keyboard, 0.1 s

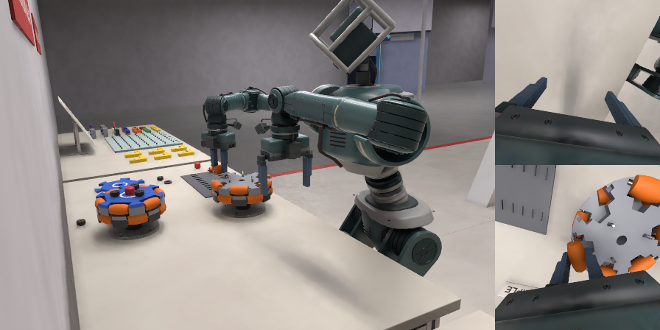R -107 354 1312, 0 100 0, 82 0 -57, 28. L 82 307 951, 0 100 1, 90 0 44, 110. Base. Camera 480, -1 26 97, 100 4 0

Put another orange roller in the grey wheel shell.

R> x27
